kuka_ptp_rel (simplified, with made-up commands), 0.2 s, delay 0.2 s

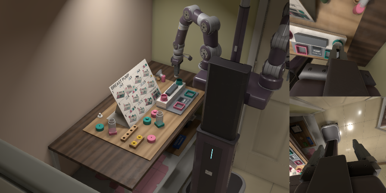R joints 3 5 15 139 0 21 -3, 288 -199 1140, 0 0 -100, 0 -100 0, 94. L joints 68 11 59 95 0 14 26, 173 462 1010, 0 1 -100, 100 7 0, 12. Torso joints 886. Base. Camera -1659 -435 2250, 69 44 -58, 54 -84 0

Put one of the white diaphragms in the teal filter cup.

R: PTP_REL {A1 0.06, A2 0.02, A3 0.01, A4 -0.02, A5 0.03, A6 -0.01, A7 -0.10}
L: PTP_REL {A1 -0.60, A2 0.67, A3 0.67, A4 -0.21, A5 0.09, A6 -1.14, A7 0.51}
L: GRIP(9.6)
